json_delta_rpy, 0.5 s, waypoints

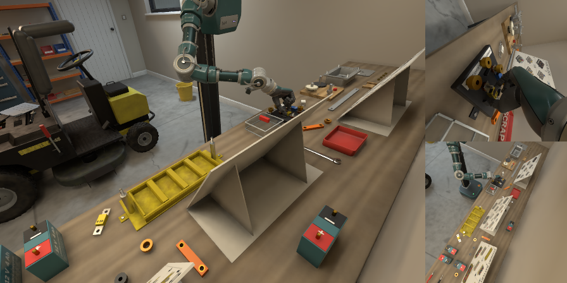R 556 -69 38, 57 -1 -82, 1 100 0, 11, tips 14 29 124, 15 66 125, 6 43 74, -10 40 66, -21 39 60. Base. Camera 958 -869 488, -63 51 -58, 67 74 -8

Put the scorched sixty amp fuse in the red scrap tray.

{"arm": {"position": {"x": 0.1, "y": -0.9, "z": -1.0}, "rotation": {"roll": -0.1, "pitch": 0.1, "yaw": 0.0}, "grip": 0.06, "thumb": {"thumb_x": 0.9, "thumb_y": 3.1, "thumb_z": 0.0}, "index": {"index_x": 0.0, "index_y": -4.0, "index_z": 0.0}, "middle": {"middle_x": -0.1, "middle_y": 0.8, "middle_z": -0.4}, "ring": {"ring_x": -0.1, "ring_y": 0.1, "ring_z": -0.2}, "little": {"little_x": 0.3, "little_y": 0.0, "little_z": 0.0}}, "base": {"forward": -0.1, "left": 0.1, "turn_left": 0.0}}
